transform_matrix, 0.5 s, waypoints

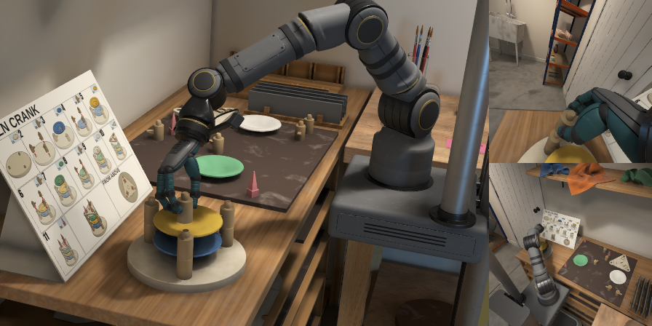R 389 443 1018, -34 23 -91, 55 84 0, 21, tips 11 23 104, 17 56 105, 4 57 105. Base. Camera -5 1542 1589, 24 -89 -39, -96 -28 6
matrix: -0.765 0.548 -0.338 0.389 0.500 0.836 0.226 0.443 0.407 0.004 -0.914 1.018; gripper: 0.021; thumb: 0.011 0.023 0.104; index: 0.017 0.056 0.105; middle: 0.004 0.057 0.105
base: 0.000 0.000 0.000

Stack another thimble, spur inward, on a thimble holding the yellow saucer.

matrix: -0.781 0.541 -0.313 0.386 0.503 0.841 0.199 0.442 0.371 -0.002 -0.929 1.001; gripper: 0.007; thumb: 0.012 0.037 0.100; index: 0.017 0.046 0.102; middle: 0.004 0.053 0.104
